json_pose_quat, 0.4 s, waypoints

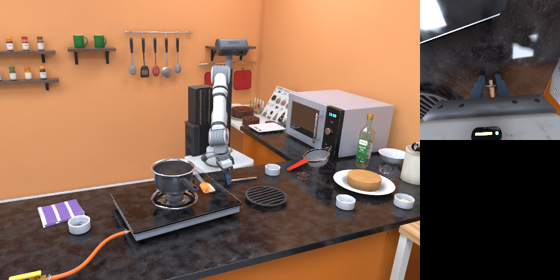R 430 -196 14, 7 21 -97, -97 26 -1, 24. Base. Camera 1650 -1088 740, -79 51 -33, 54 84 2
{"arm": {"position": [0.430, -0.196, 0.014], "rotation": [0.093, -0.605, 0.788, 0.064], "gripper": 0.024}, "base": [0.000, 0.000, 0.000]}

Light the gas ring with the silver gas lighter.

{"arm": {"gripper": 0.000}}
